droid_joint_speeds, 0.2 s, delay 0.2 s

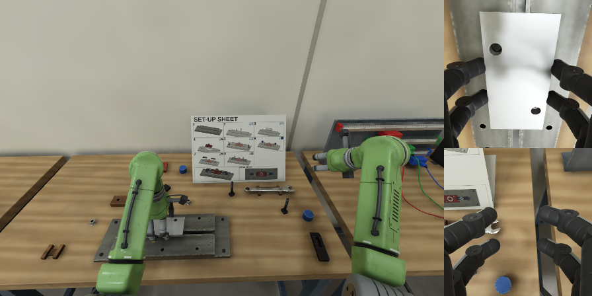R joints 24 -6 97 32 47 -97 99, 650 -373 208, 71 0 -71, 0 -100 0, 39, tips 18 -28 147, 18 28 147, -18 28 147, -18 -28 147. L joints -2 -12 93 35 66 -155 69, 509 180 72, 0 0 -100, -100 -1 0, 58, tips 18 37 146, 18 -37 146, -18 -37 146, -18 37 146. Torso joints 675. Base. Camera 122 -3 659, 81 -2 -58, -2 -100 0

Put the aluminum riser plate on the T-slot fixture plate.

[0.00, 0.00, 0.00, 0.00, 0.00, 0.00, 0.00, 0.68, 0.000, 0.000, 0.000, 0.000, 0.000, 0.000, 0.000, 0.000, 0.000, 0.000, 0.000, 0.000, 0.00, -0.04, -0.09, 0.10, -0.06, 0.07, -0.06, 0.66, 0.000, 0.000, 0.000, 0.000, 0.000, 0.000, 0.000, 0.000, 0.000, 0.000, 0.000, 0.000, 0.000, 0.000, 0.000, 0.00]
